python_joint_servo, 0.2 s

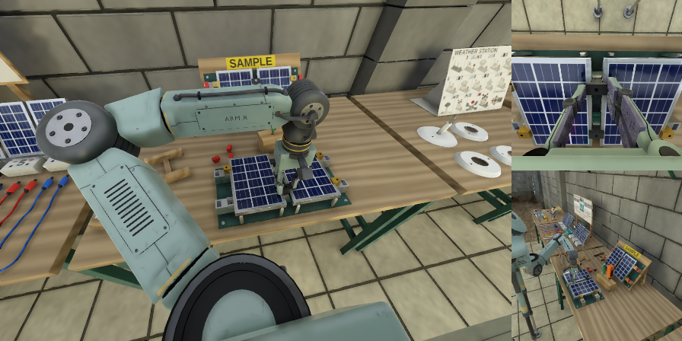R joints -41 110 71 131 -117 -91 -93, 511 -164 938, 0 1 -100, 0 100 1, 35. Torso joints 613. Base. Head -11 49. Camera 233 -16 1340, 65 -13 -75, -20 -98 0
arm.servo_j([-0.720, 1.915, 1.239, 2.285, -2.045, -1.587, -1.627])
arm.gripper.move(0.035)
torso.move(0.613)
base.move(0.000, 0.000, 0.000)
head.move(-0.199, 0.849)

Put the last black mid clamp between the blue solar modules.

arm.servo_j([-0.718, 1.907, 1.254, 2.294, -2.028, -1.577, -1.633])
arm.gripper.move(0.025)
